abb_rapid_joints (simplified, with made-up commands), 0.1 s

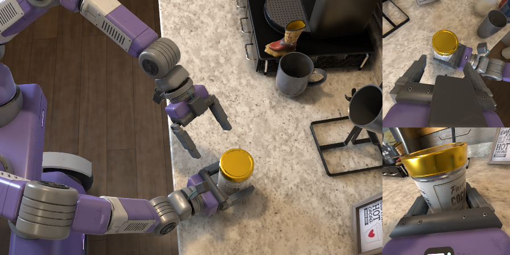R joints 24 51 10 96 126 44 4, 676 -184 43, 89 44 -14, 44 -90 0, 81. L joints -15 47 18 76 -21 28 -16, 607 -135 157, 45 -54 -71, -77 -64 0, 94. Torso joints 195. Camera 511 -663 1099, 5 51 -86, 100 -9 0
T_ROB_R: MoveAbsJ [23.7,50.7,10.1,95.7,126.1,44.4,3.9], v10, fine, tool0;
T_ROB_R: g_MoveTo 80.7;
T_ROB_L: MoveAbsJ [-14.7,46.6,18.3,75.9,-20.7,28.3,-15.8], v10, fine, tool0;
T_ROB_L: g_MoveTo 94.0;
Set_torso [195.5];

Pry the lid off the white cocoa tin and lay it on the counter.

T_ROB_R: MoveAbsJ [23.7,50.7,10.1,95.7,126.0,44.4,4.0], v10, fine, tool0;
T_ROB_R: g_MoveTo 70.7;
T_ROB_L: MoveAbsJ [-15.2,50.1,18.2,71.6,-20.9,29.1,-16.4], v200, fine, tool0;
